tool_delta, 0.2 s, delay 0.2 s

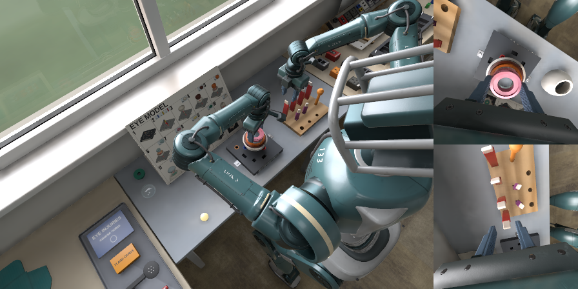R 222 819 717, 0 100 -1, 65 -1 -76, 41. L 75 838 553, 0 100 0, -56 0 -83, 59. Base. Camera 970, -8 85 52, 100 9 0

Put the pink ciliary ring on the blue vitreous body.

R500500500500500500500 L499500507500500500493 B500500500
